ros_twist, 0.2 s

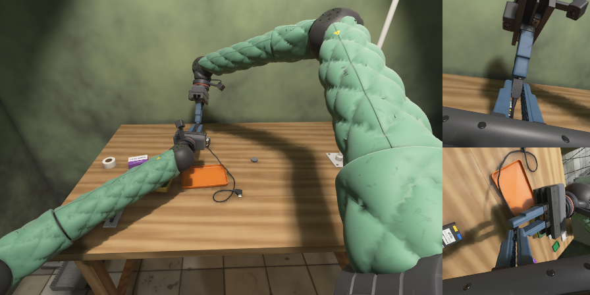R 832 -457 936, -40 41 -82, -58 58 57, 5. L 818 -443 911, 69 -72 0, -72 -69 0, 16. Camera 136 -59 1321, 68 -50 -54, -59 -81 0

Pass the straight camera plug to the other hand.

right_twist: {linear: {x: 0.000, y: 0.000, z: 0.000}, angular: {x: 0.00, y: 0.00, z: 0.00}}
right_gripper: {position: 0.000}
left_twist: {linear: {x: -0.003, y: -0.002, z: -0.004}, angular: {x: 0.02, y: 0.00, z: -0.01}}
left_gripper: {position: 0.032}
